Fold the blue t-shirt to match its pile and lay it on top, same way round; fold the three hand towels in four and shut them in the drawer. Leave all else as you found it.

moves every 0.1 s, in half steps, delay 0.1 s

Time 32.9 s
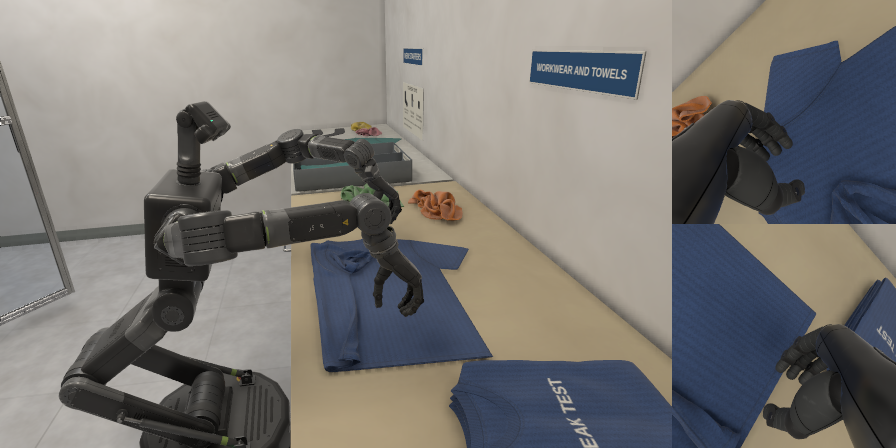C522 R524629457474596497596526512037t515521624i521573626m504573625r488573621l472575609e437576436 L531629582482598498402482488036t515479625i521428626m504427625r488427622l473425609e459578638

hold
hold
hold
R472502499502500495500 L466504496500506496500
R448508501502500487500 L433508491500512491500
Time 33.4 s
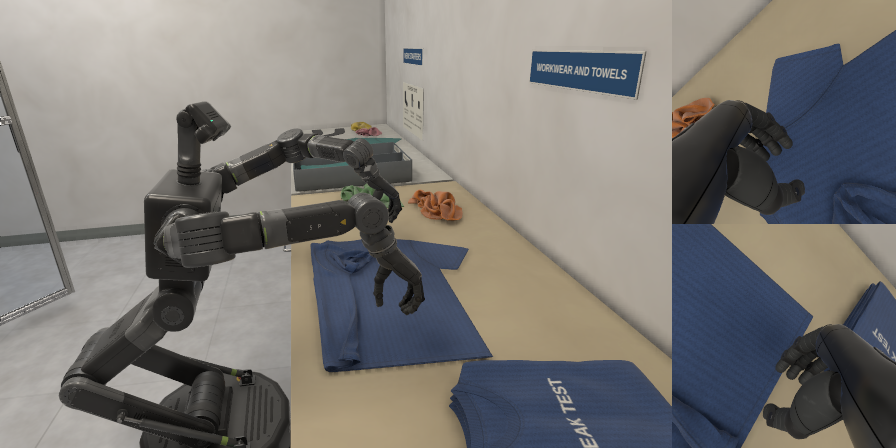C522 R523629457475597497596525512037t515521624i521573626m504573625r488573621l472575609e436577435 L530630582483599498402483490036t515479625i521428626m504427625r488427622l473425609e459578639

R432512501503500485500 L414510488499514489500e477486549
R433510503501500486500 L415510487500514491500
R437512502501500486500 L421516489500514491500
R438514504501500486500 L423514488500516491500
R437514502501500486500 L421512489500516491500
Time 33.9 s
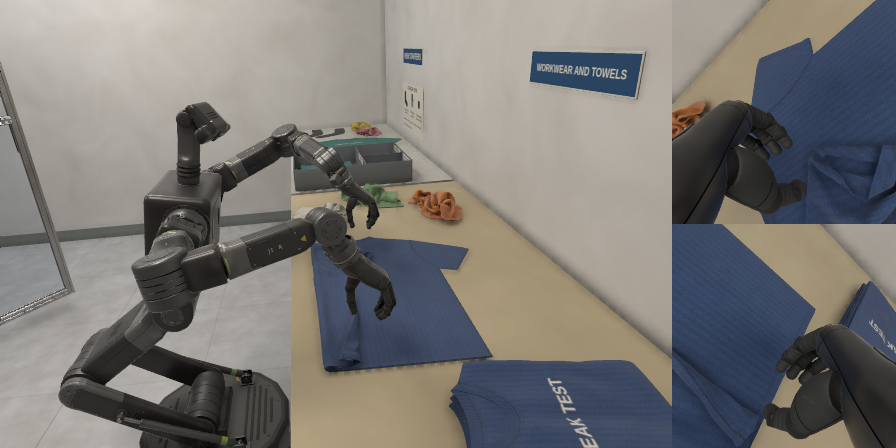C522 R507633457489599499599511512037t515521624i521573626m504573625r488573621l472575609e418594424 L510633579493600500400493502036t515479625i521428626m504427625r488427622l473425609e453576651

R436512503502500487500 L419512490500514491500e483494523
R437510502501500486500 L419512490500514491500e484492520
R437512502502500487500 L421514489500514491500e488496516
R444522501501500493500 L431522483500514496500e497500504
R452526504 L446528477500512500500
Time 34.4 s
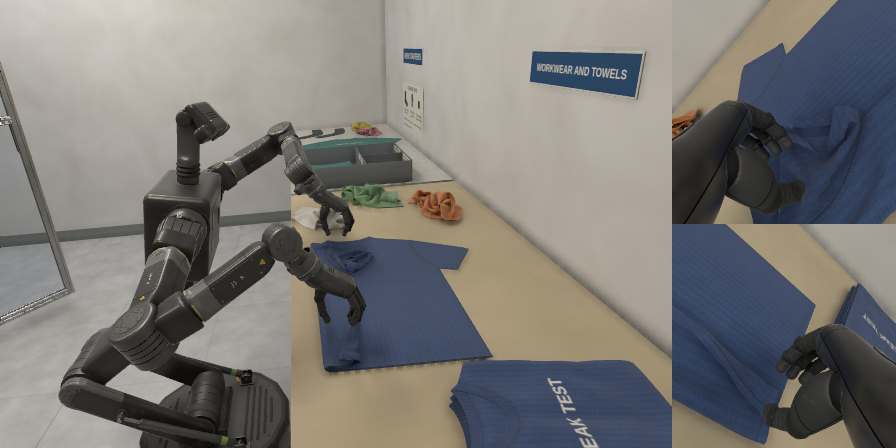C522 R492637458500600500599500512037t515521624i521573626m504573625r488573621l472575609e405622423 L490637575501600500401501515036t515479625i521428626m504427625r488427622l473425609e449575656

R456530503 L453530473500512500500
R455532502 L453532473500512500500
R455530502 L453530473500512500500
R458528502 L454530475498510501500
R472528504 L468530483
